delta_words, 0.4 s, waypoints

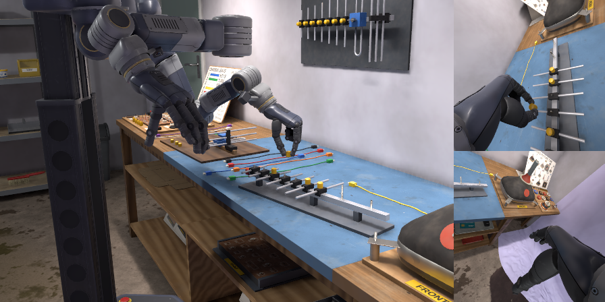R -102 188 822, 0 100 0, 91 0 -42, 96, tips 15 -12 123, 21 106 124, 4 106 125, -13 107 122, -28 104 102. L 164 319 1235, 7 100 -1, -92 7 39, 3, tips 17 -32 124, 17 -56 126, 7 -45 63, -10 -43 56, -22 -42 51. Base. Camera 452, -1 24 97, 100 4 0

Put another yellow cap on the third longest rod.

R right 0 L right 13 down 32 near 50 tipnear 1 close 3t502489497i501511496m500500500r500501500l500500500 B500500500
